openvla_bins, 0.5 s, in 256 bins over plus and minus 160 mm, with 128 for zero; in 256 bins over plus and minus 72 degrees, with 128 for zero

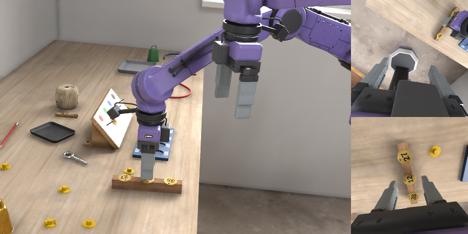R -66 121 1062, -7 91 40, 2 -40 91, 55. L 108 -30 850, -8 91 40, -26 -41 87, 94. Camera 603, 8 -91 -40

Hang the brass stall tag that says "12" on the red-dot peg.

127 141 133 128 129 128 135 128 128 128 128 128 128 255
